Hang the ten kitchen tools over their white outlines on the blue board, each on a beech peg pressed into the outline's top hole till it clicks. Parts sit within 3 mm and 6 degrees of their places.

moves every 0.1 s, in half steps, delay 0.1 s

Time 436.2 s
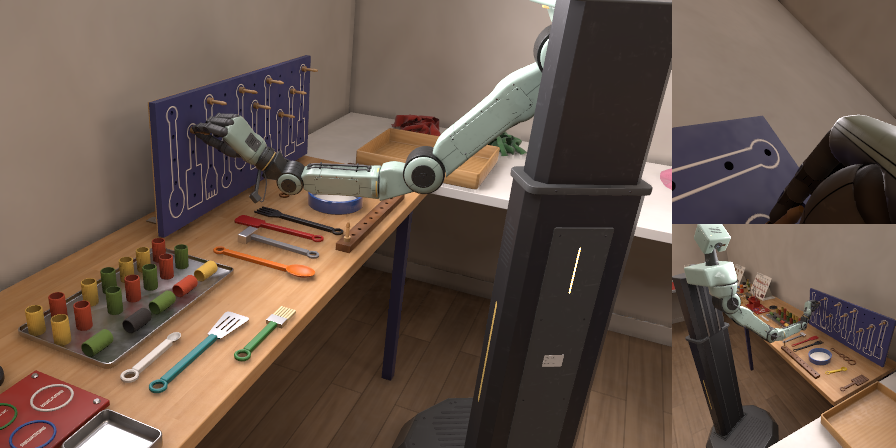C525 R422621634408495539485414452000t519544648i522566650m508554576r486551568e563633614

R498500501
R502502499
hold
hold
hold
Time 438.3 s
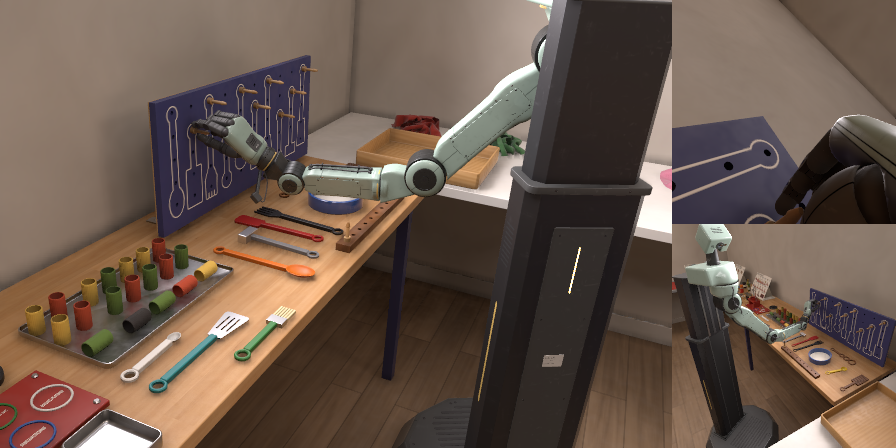C525 R423621634408495539484414452011t519534649i520578650m508550587r487549579e566635613

R546496479
R555500476497500497500
R560502477493500492500m499501502
R563508480491502486500
R565514486485502479500
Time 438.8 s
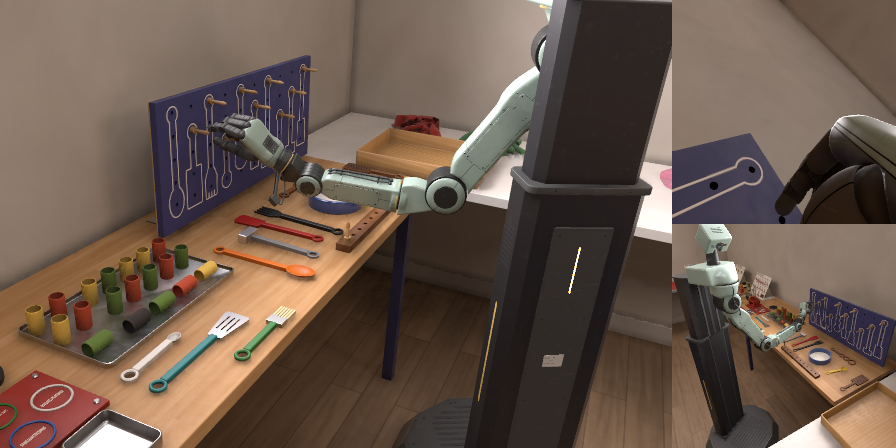C525 R437622628408501539480413455012t519534649i520578650m508552589r487549580e584647608

R568520489481504472500
R572524490477506467500
R576528489474506464500
R575528493472506465500
R576528495472508465500
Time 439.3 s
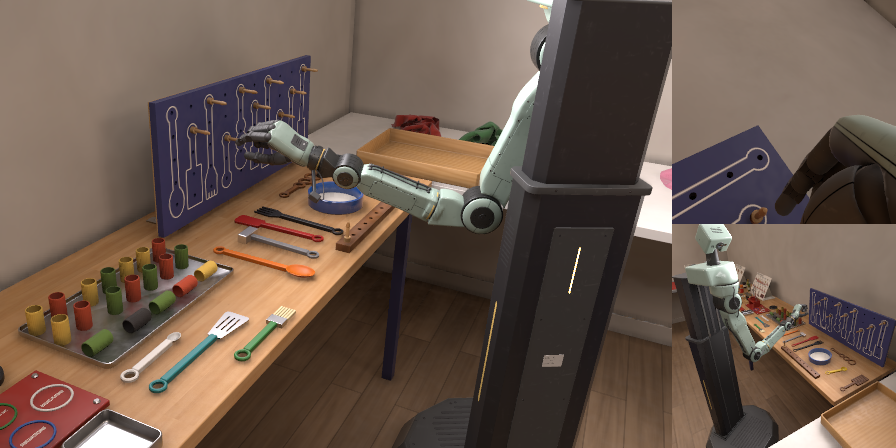C525 R457630624415536539453416475012t519534649i520578650m508552590r487549580e605654603

R575530493473510462500
R577532493473512462500
R577532493471514461500
R579532490471514461500
R581532489473514460500
